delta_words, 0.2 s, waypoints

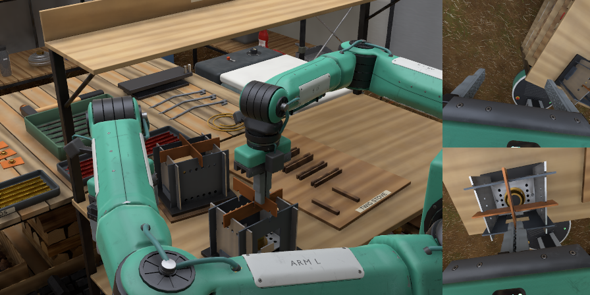R 67 652 1010, -1 100 -1, 79 1 62, 2. L -174 594 823, 0 100 0, 58 0 81, 110. Base. Camera 820, -1 47 88, 100 2 0

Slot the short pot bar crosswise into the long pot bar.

R down 10 tipaway 0 close 2 B500500500
